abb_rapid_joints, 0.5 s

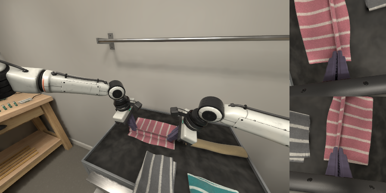R joints 88 31 -86 103 81 -68 -15, 503 -13 997, 25 36 -90, 97 -8 23, 2. L joints 118 42 -124 103 103 -57 -42, 519 180 998, 22 -16 -96, -97 8 -24, 2. Torso joints 402. Base. Head 15 28. Camera 158 24 1399, 85 23 -47, 26 -97 0
T_ROB_R: MoveAbsJ [87.6,30.8,-86.3,102.5,81.0,-68.3,-15.1], vmax, fine, tool0;
T_ROB_R: g_MoveTo 2.0;
T_ROB_L: MoveAbsJ [118.3,41.7,-123.9,102.7,102.6,-57.4,-41.6], vmax, fine, tool0;
T_ROB_L: g_MoveTo 1.9;
Set_torso [401.7];
Set_base [0.0,0.0,0.0];
Set_head [15.1,27.9];

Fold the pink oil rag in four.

T_ROB_R: MoveAbsJ [86.2,30.9,-86.9,103.1,80.7,-68.0,-14.7], vmax, fine, tool0;
T_ROB_R: g_MoveTo 34.0;
T_ROB_L: MoveAbsJ [116.6,42.1,-124.3,103.0,102.3,-57.0,-41.6], vmax, fine, tool0;
T_ROB_L: g_MoveTo 33.9;
Set_base [0.0,-0.1,0.0];
